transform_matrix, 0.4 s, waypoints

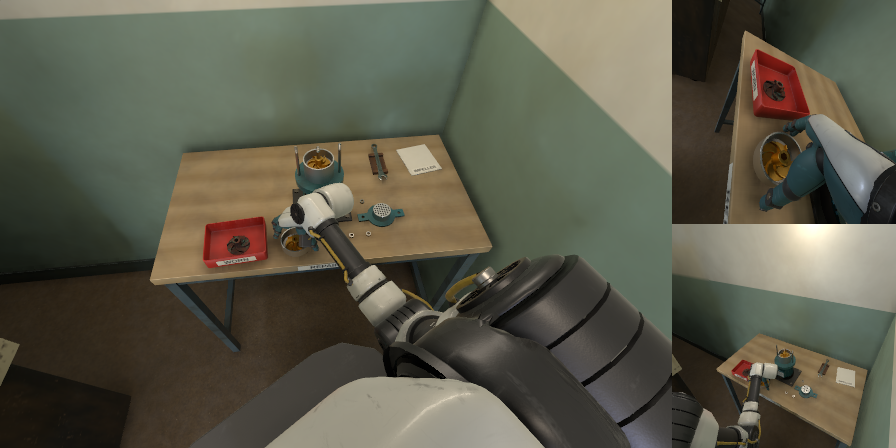R 490 -233 22, 0 0 -100, 86 50 0, 96, tips 15 -12 123, 24 106 124, 6 107 125, -10 40 66, -21 39 60. Base. Head -36 54. Camera 53 -47 732, 47 -35 -81, -59 -81 0
matrix: -0.504 0.864 -0.001 0.490 0.864 0.504 0.000 -0.233 0.001 0.000 -1.000 0.022; gripper: 0.096; thumb: 0.015 -0.012 0.123; index: 0.024 0.106 0.124; middle: 0.006 0.107 0.125; ring: -0.010 0.040 0.066; little: -0.021 0.039 0.060
base: 0.000 0.000 0.000
head: -0.630 0.934

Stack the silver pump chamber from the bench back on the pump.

gripper: 0.086; thumb: 0.015 -0.002 0.124; index: 0.024 0.100 0.125; middle: 0.006 0.102 0.125; little: -0.021 0.039 0.059
